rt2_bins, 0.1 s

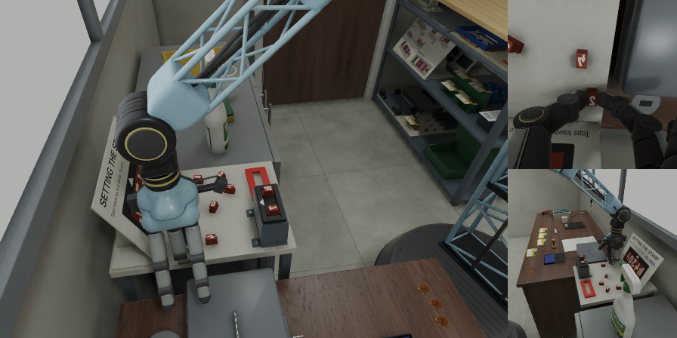R 894 -168 27, -4 5 -100, 23 97 4, 9, tips 0 -17 176, 30 120 162, 0 15 178, -30 119 161. Camera 931 253 598, -30 -67 -68, -91 41 -1

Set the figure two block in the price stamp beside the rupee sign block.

0 128 128 132 128 128 128 255 128 128 128 128 125 130 128 128 128 128 126 130
